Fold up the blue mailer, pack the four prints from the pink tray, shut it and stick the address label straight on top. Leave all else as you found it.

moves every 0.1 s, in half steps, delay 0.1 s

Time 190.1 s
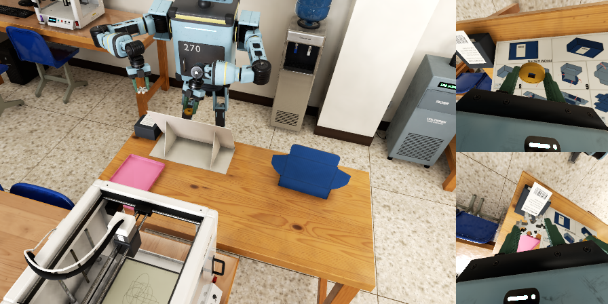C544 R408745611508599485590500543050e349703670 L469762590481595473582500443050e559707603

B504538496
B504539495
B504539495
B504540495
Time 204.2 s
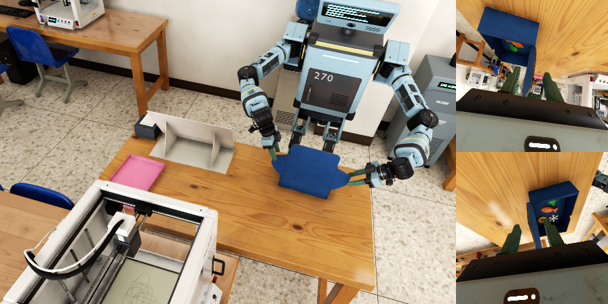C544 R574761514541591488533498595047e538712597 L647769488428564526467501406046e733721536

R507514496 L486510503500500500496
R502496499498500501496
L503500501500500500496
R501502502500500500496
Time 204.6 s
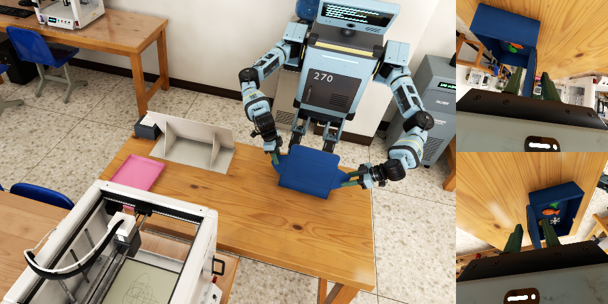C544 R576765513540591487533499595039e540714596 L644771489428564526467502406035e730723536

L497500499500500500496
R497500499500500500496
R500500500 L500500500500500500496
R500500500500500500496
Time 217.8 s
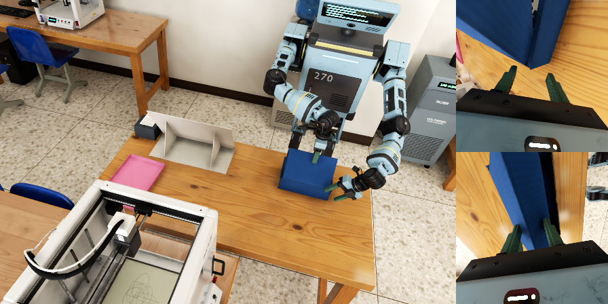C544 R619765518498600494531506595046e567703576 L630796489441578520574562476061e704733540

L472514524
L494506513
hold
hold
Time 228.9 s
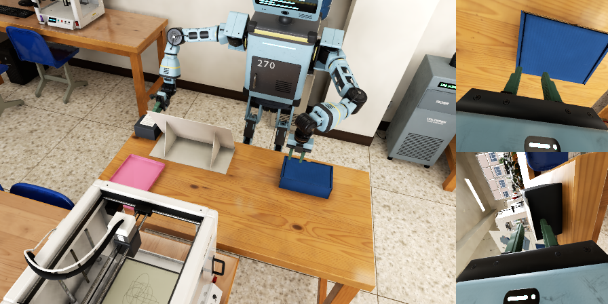C544 R414789616473517405505598517034e442707692 L595769517500600500596500471040e659713561

hold
R500500500500500500495
hold
R500500500500500500495
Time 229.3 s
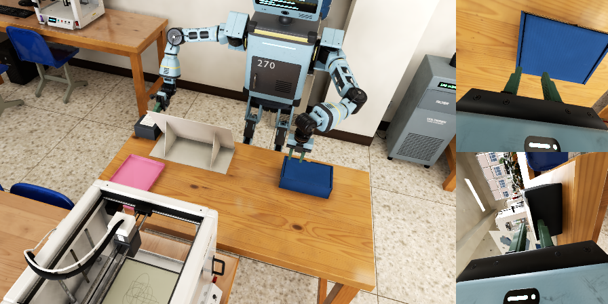C544 R414789616473517405505598517024e442707692 L595769517500600500596500471040e659713561

hold
R500500500500500500495
hold
R500500500500500500496
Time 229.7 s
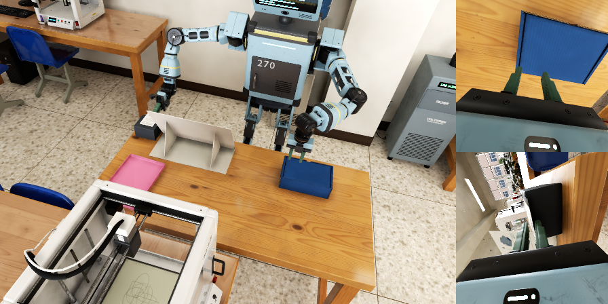C544 R414789616473517405505598517014e442707692 L595769517500600500596500471040e659713561

hold
R500500500500500500497
hold
R500500500500500500497
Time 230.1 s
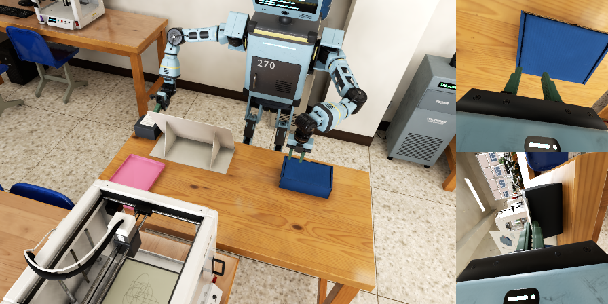C544 R414789616473517405505598517004e442707692 L595769517500600500596500471040e659713561

hold
hold
hold
hold
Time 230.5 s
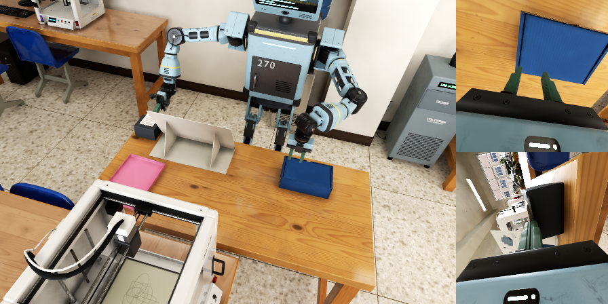C544 R414788616472516405505599515000e442707693 L595769517500600500596500471040e659713561

R502494506
R501482510
R505472515
R505468517
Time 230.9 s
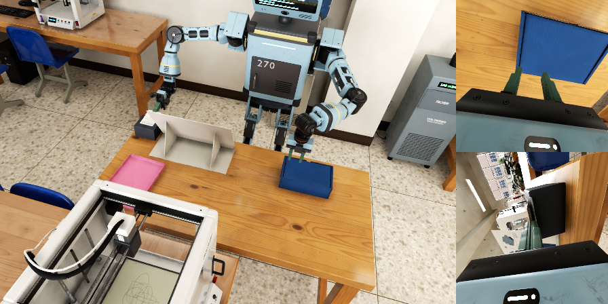C544 R415785618473517405505599516000e442704696 L595769517500600500596500471040e659713561

R509462529
R512454540
R515450548
R513454548
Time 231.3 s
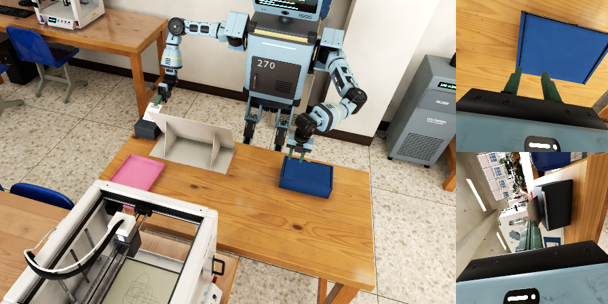C544 R417777624472517405505598517000e444698703 L595769517500600500596500471040e659713561

R507472531
R503490510
hold
hold
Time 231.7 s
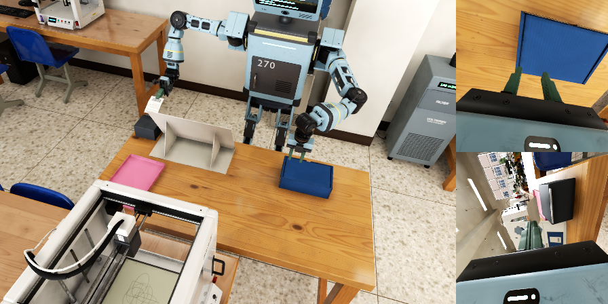C544 R418772630473517405505598517000e446692710 L595769517500600500596500471040e659713561

hold
B500503500
B500508500
B500514501
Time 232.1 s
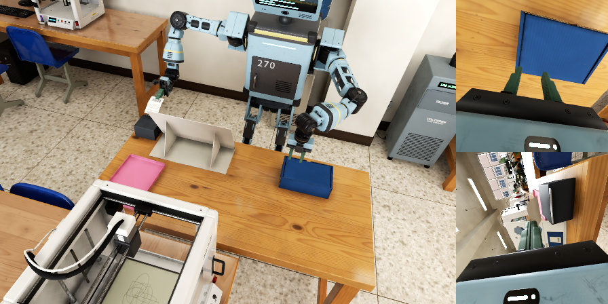C544 R419772629473517405505599516000e447692709 L596769517500600500596500471040e660713561

B500520501
B500524501
B500528501
B500531502
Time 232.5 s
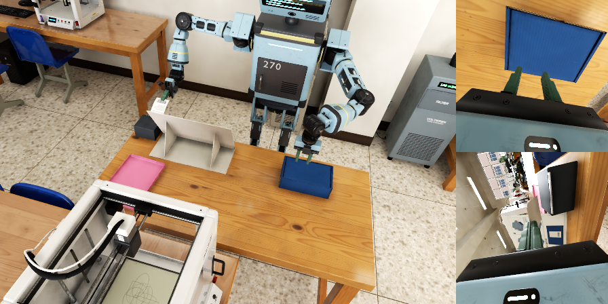C544 R429772626473517405505599516000e457692706 L606769514500600500596500472040e670713558

B500534502
B500536502
B500537502
B499536502
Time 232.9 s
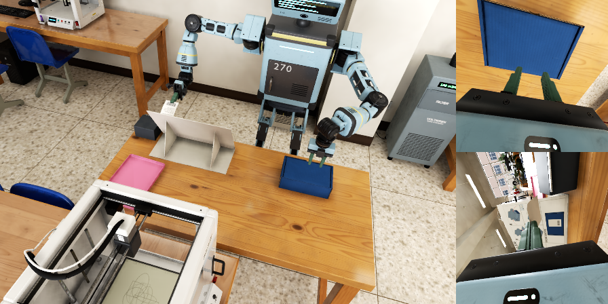C544 R442772621474517405505599516000e467692702 L619769510500600500596500472040e681713555

B499534502
B500532502
B500530502
B500526501
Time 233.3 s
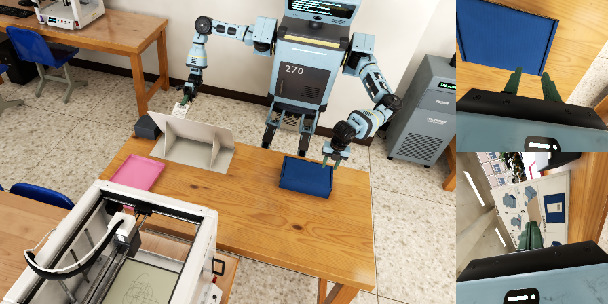C544 R456772616474517405504599516000e481692697 L634769506500600500596500473040e696713552

B500522501
B500517501
B500511501
B500505500
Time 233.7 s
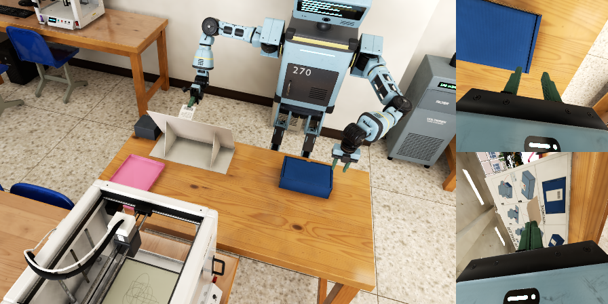C544 R465772613474517405504599517000e491692694 L644769504500600500596500473040e706713549

hold
hold
hold
hold
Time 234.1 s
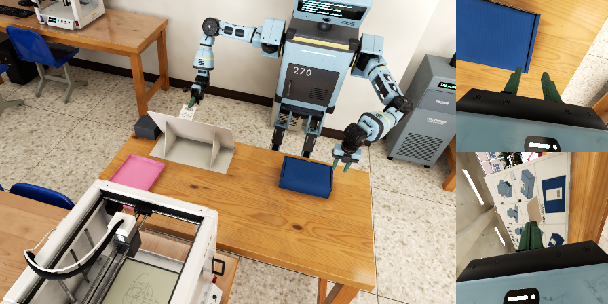C544 R465772613474517405504599517000e492692694 L644769504500600500596500473040e707713549

hold
hold
hold
R543500484500488500500
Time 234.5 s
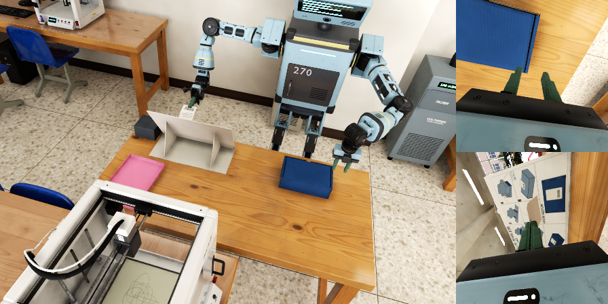C544 R465772613474517405504599517000e492692694 L644769503500600500596500473040e707713549

R590500466500478500500
R609498460500474500500
R609498460500472500500
R607500461500472500500
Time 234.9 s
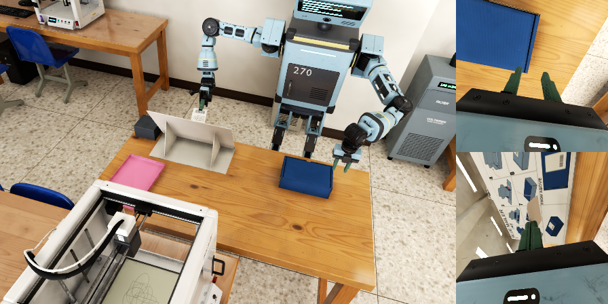C544 R486772606492517402501599517000e491692693 L644769503500600500596500473040e707713549

R607500461499472498500
R608498463499472498500
R608498463500472500500
R608500463500472500500
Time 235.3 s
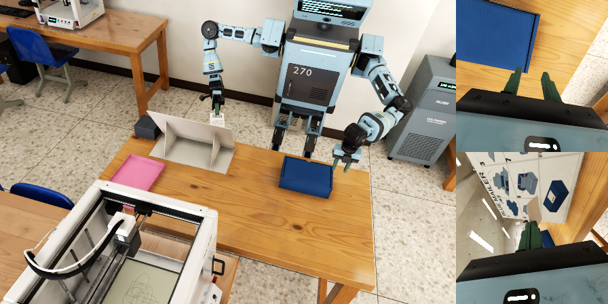C544 R509771598512517402498599517000e490696689 L644769503500600500596500473040e707713549

R606500463500472500500
R606498463500472500500
R606498463502474499500
R605498462502474499500
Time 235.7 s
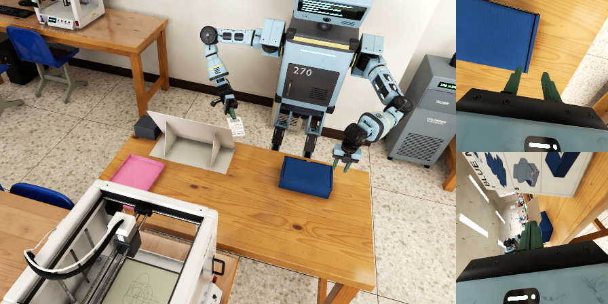C544 R532771590531517407494599516000e488702682 L644769503500600500596500473040e707713549

R605498462500474500500
R602498456500476500500e497540438
R598500451500484500500
R586498444500500500500
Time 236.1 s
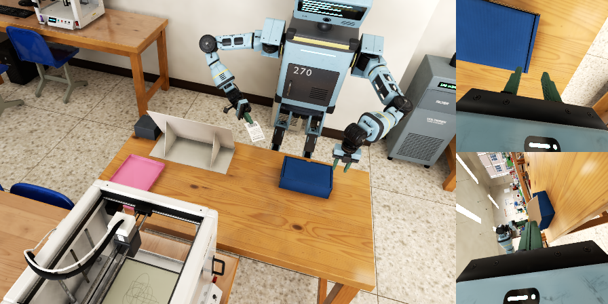C544 R554770580546517413492599515000e488710669 L644769503500600500596500473040e707713549

R577498443499514498500
R572498438500520500500
R573500434501524502500
R573500429501526502500
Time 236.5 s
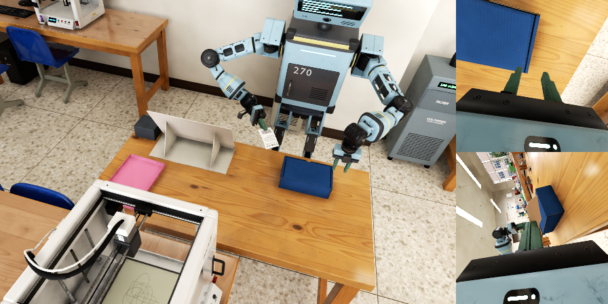C544 R569770569537517409494599516000e490721657 L644769503500600500596500473040e707713549

R575500427500526500500
R575502429500524500500
R576502430501524502500
R576500430500528500500e598560407
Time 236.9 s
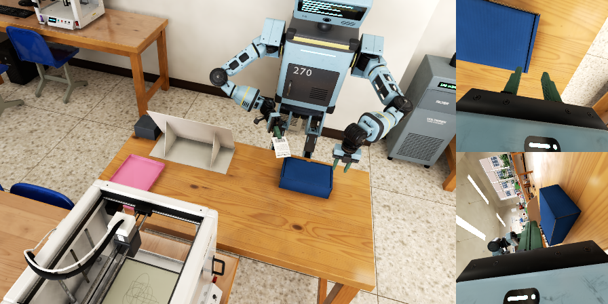C544 R585770554520517403497599517000e503737636 L644769503500600500596500473040e707713549

R576502432500532500500e614558411
R577504434500536500500e627556422
R578508438500536500500e638550436
R578506438500536500500e644536444
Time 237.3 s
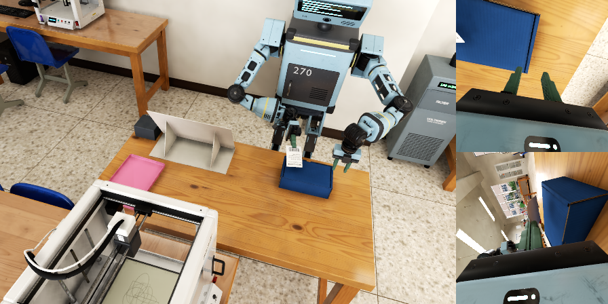C544 R603771537493517402501599517000e534752614 L644769503500600500596500473040e707713549

R576508439500536500500e649524453
R554506457500526500500
hold
hold
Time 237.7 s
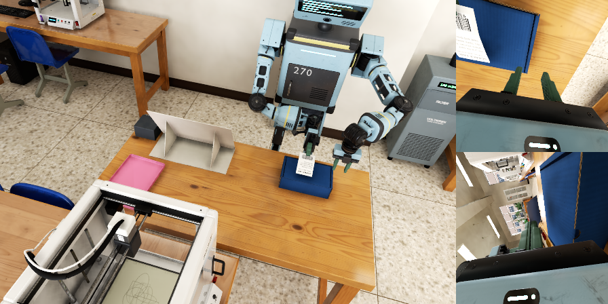C544 R614772528475518405504598517000e555755608 L644769503500600500596500473040e707713549

R496500501
L498500501
R502510499 L472506504
R500522500 L434514510
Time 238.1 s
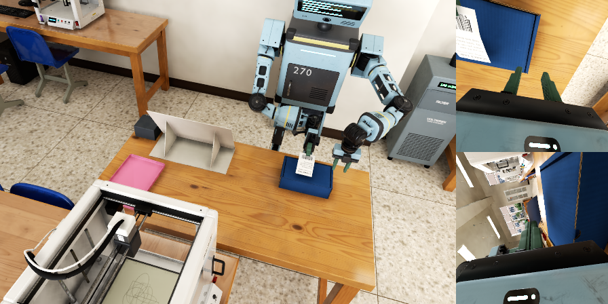C544 R614772529475518405504598517000e556755608 L643769503500600500596500473040e707713549

R499530502 L407518516
R497528503 L401518516500498500500
R500530506 L402520515
R502530508 L407524516
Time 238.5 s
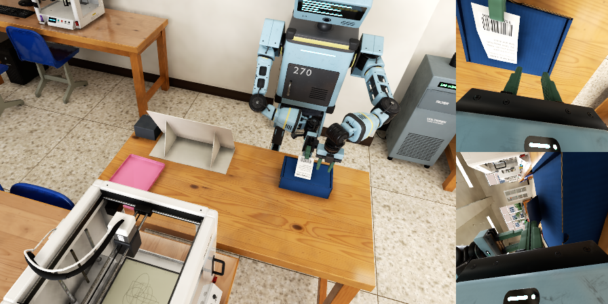C544 R614778529475517405505598517000e557757609 L624773507500600500597500474040e692715548

R504530507 L423542514
R502528506 L443566510e436520516
R501522504 L465566508
L485546504
